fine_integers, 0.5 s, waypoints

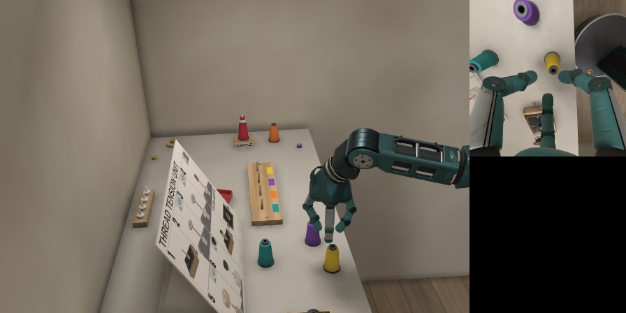R 426 234 115, 0 1 -100, -98 -21 -1, 37, tips 0 -27 152, 23 14 152, -23 14 152. Base. Camera -189 942 822, 71 -52 -48, -62 -78 -6
42613,23375,11549,-24346,19741,-3,3747,0,-2691,15250,2346,1355,15199,-2346,1355,15200,0,0,0

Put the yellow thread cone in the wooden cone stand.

42118,22651,11248,-24413,19796,17,3772,0,-2689,15254,2358,1404,15210,-2359,1404,15211,0,0,0
